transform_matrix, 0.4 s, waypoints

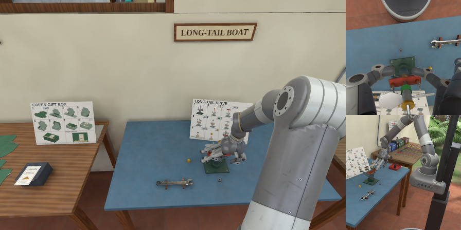R 539 -140 193, 1 6 -100, 16 98 6, 39, tips 0 -32 158, 30 124 157, 0 30 161, -30 124 157. Base. Camera 26 154 926, 78 -2 -63, -3 -100 0
matrix: -0.986 0.164 0.006 0.539 0.164 0.984 0.064 -0.140 0.004 0.064 -0.998 0.193; gripper: 0.039; thumb: 0.000 -0.032 0.158; index: 0.030 0.124 0.157; middle: 0.000 0.030 0.161; ring: -0.030 0.124 0.157
base: 0.000 0.000 0.000

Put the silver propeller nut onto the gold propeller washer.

matrix: -1.000 0.002 0.002 0.540 0.002 0.997 0.074 -0.140 -0.002 0.074 -0.997 0.050; middle: 0.000 0.029 0.161; ring: -0.030 0.124 0.158
